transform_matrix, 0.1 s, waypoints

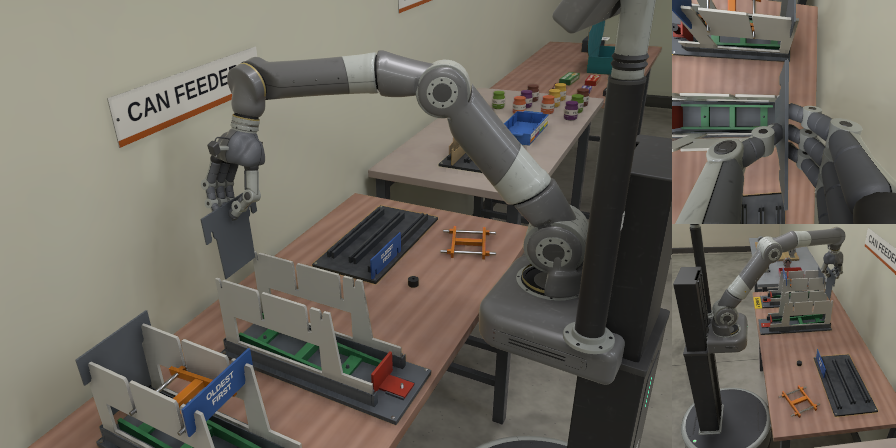R 677 314 1160, 9 34 -94, 99 2 10, 0, tips 0 -12 175, 30 9 177, 0 9 178, -30 9 177. Base. Camera -256 1161 1748, 54 -70 -46, -81 -58 -7
matrix: -0.056 0.994 0.090 0.677 0.940 0.023 0.340 0.314 0.336 0.103 -0.936 1.160; gripper: 0.000; thumb: 0.000 -0.012 0.175; index: 0.030 0.009 0.177; middle: 0.000 0.009 0.178; ring: -0.030 0.009 0.177
base: 0.000 0.000 0.000

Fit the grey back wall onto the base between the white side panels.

matrix: -0.057 0.994 0.090 0.677 0.940 0.023 0.341 0.313 0.337 0.104 -0.936 1.109; gripper: 0.001; thumb: 0.000 0.015 0.160; index: 0.030 -0.005 0.171; middle: 0.000 -0.006 0.170; ring: -0.030 -0.006 0.171
